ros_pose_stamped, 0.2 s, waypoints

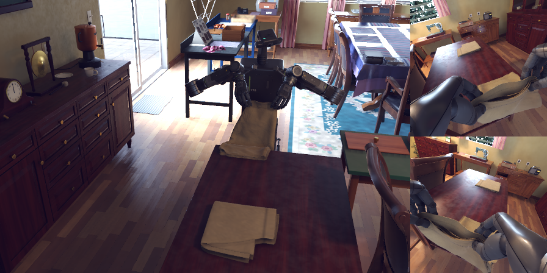R 486 -38 233, 1 40 -92, 100 -3 0, 0, tips 16 41 123, 24 55 126, 4 55 125, -13 48 121, -28 50 110. L 490 99 232, -1 -41 -91, -100 3 0, 0, tips 18 -41 123, 25 -57 126, 5 -55 126, -12 -50 122, -28 -52 109. Base. Camera 2550 91 1026, -88 -16 -44, -18 98 0
right_pose: {position: {x: 0.4857, y: -0.0378, z: 0.2325}, orientation: {x: -0.701, y: -0.683, z: -0.147, w: 0.143}}
right_gripper: {position: 0.0000}
right_thumb: {thumb_x: 0.0165, thumb_y: 0.0412, thumb_z: 0.1232}
right_index: {index_x: 0.0244, index_y: 0.0550, index_z: 0.1258}
right_middle: {middle_x: 0.0039, middle_y: 0.0545, middle_z: 0.1254}
right_ring: {ring_x: -0.0127, ring_y: 0.0480, ring_z: 0.1213}
right_little: {little_x: -0.0276, little_y: 0.0495, little_z: 0.1096}
left_pose: {position: {x: 0.4896, y: 0.0988, z: 0.2318}, orientation: {x: 0.681, y: -0.702, z: 0.147, w: 0.150}}
left_gripper: {position: 0.0004}
left_thumb: {thumb_x: 0.0179, thumb_y: -0.0406, thumb_z: 0.1230}
left_index: {index_x: 0.0252, index_y: -0.0568, index_z: 0.1256}
left_middle: {middle_x: 0.0050, middle_y: -0.0553, middle_z: 0.1257}
left_ring: {ring_x: -0.0122, ring_y: -0.0497, ring_z: 0.1219}
left_little: {little_x: -0.0275, little_y: -0.0515, little_z: 0.1091}
base: {forward: 0.0000, left: 0.0000, turn_left: 0.000}

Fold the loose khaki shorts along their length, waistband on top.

right_pose: {position: {x: 0.5185, y: -0.0395, z: 0.2033}, orientation: {x: -0.702, y: -0.683, z: -0.143, w: 0.139}}
right_thumb: {thumb_x: 0.0193, thumb_y: 0.0699, thumb_z: 0.1079}
right_index: {index_x: 0.0200, index_y: 0.0362, index_z: 0.1175}
right_middle: {middle_x: 0.0046, middle_y: 0.0450, middle_z: 0.1210}
right_ring: {ring_x: -0.0127, ring_y: 0.0493, ring_z: 0.1212}
right_little: {little_x: -0.0275, little_y: 0.0495, little_z: 0.1096}
left_pose: {position: {x: 0.5218, y: 0.0968, z: 0.2041}, orientation: {x: 0.680, y: -0.699, z: 0.151, w: 0.157}}
left_gripper: {position: 0.0000}
left_thumb: {thumb_x: 0.0193, thumb_y: -0.0693, thumb_z: 0.1084}
left_index: {index_x: 0.0198, index_y: -0.0388, index_z: 0.1174}
left_middle: {middle_x: 0.0046, middle_y: -0.0456, middle_z: 0.1205}
left_ring: {ring_x: -0.0130, ring_y: -0.0514, ring_z: 0.1213}
base: {forward: 0.0001, left: 0.0004, turn_left: -0.001}
